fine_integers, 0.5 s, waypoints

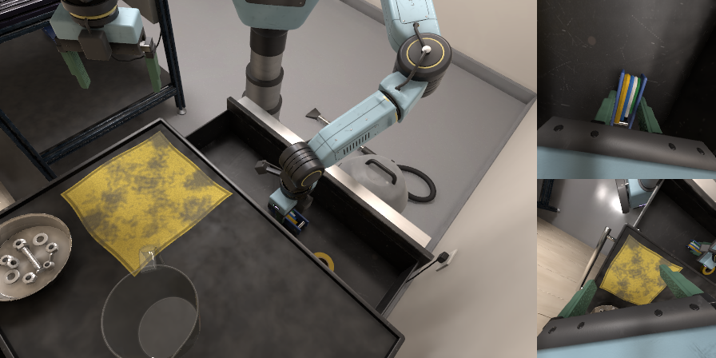R 398 -281 335, 0 0 -100, 0 100 0, 110. L 483 49 19, -1 0 -100, -71 70 0, 36. Camera 845 -71 735, -54 9 -84, 2 100 9
39750,-28092,33495,-5,-31413,-8,11000,48335,4862,1926,12058,-28912,-1,3558

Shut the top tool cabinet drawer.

39732,-28091,33503,-4,-31416,-7,11000,48279,4848,1872,12044,-28879,128,5758
